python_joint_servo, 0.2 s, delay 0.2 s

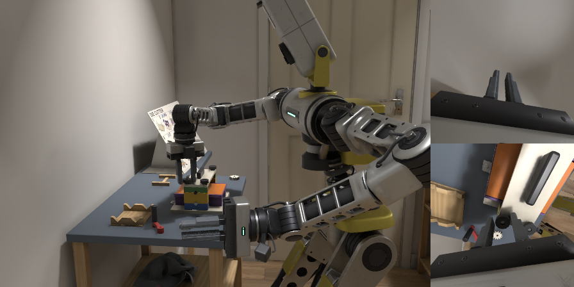R joints 73 43 -71 112 -99 101 140, 406 -159 113, 0 1 -100, -96 -28 0, 33. L joints 54 96 -97 131 -58 -53 43, 429 369 169, 100 0 0, 0 0 100, 13. Torso joints 378. Base. Camera 457 1155 511, -11 -97 -21, -99 11 -2
right.servo_j([1.270, 0.748, -1.241, 1.948, -1.726, 1.758, 2.441])
right.gripper.move(0.033)
left.servo_j([0.937, 1.671, -1.690, 2.295, -1.016, -0.933, 0.752])
left.gripper.move(0.013)
torso.move(0.378)
base.move(0.000, 0.000, 0.000)

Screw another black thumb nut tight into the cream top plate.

right.servo_j([1.315, 0.752, -1.298, 1.943, -1.703, 1.731, 1.465])
